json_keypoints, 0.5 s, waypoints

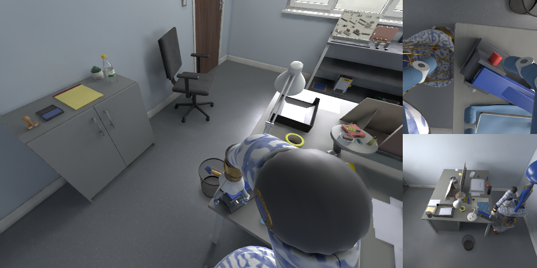R 319 259 111, -1 0 -100, 90 -44 -1, 96, tips 0 -56 147, 49 28 147, -48 28 147. Base. Head 31 46. Camera 9 193 763, 59 36 -72, 52 -85 0
{"arm": {"points": [319.6, 259.6, 230.9, 266.5, 284.2, 111.3, 370.7, 233.8, 110.6], "thumb": [0.0, -55.9, 146.8], "index": [48.8, 27.9, 146.8], "middle": [-48.0, 27.7, 147.0]}, "base": [0.0, 0.0, 0.000], "head": [0.550, 0.799]}

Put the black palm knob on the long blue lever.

{"arm": {"points": [342.7, 228.4, 256.7, 299.5, 248.3, 136.5, 386.3, 206.7, 137.0], "thumb": [0.0, -44.8, 146.8], "index": [38.5, 21.7, 146.8], "middle": [-37.8, 21.6, 147.0]}, "base": [0.0, -0.1, 0.000]}
